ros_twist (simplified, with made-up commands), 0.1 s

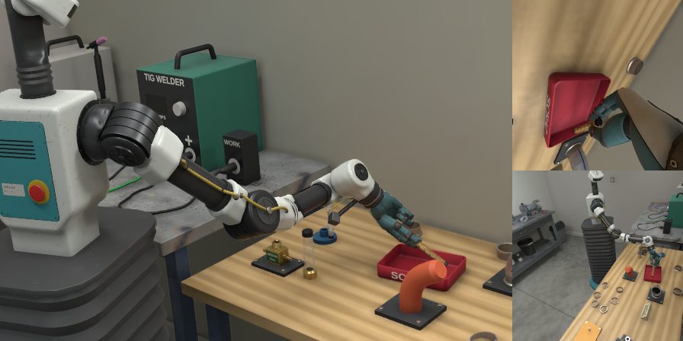R 503 -624 85, -20 -84 -50, 80 16 -58, 6, tips 15 35 124, 23 56 125, 7 55 125, -10 42 56, -22 42 51. Base. Camera -1223 -943 916, 87 36 -34, 35 -93 -8

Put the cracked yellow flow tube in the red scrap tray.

twist: {linear: {x: 0.004, y: 0.016, z: -0.059}, angular: {x: 0.00, y: 0.00, z: 0.00}}
gripper: {position: 0.000}
thumb: {thumb_x: 0.000, thumb_y: 0.000, thumb_z: 0.000}
index: {index_x: 0.000, index_y: 0.000, index_z: 0.000}
middle: {middle_x: 0.000, middle_y: 0.000, middle_z: 0.000}
ring: {ring_x: 0.000, ring_y: 0.000, ring_z: 0.000}
little: {little_x: 0.000, little_y: 0.000, little_z: 0.000}
cmd_vel: {linear: {x: 0.000, y: 0.000}, angular: {z: 0.00}}
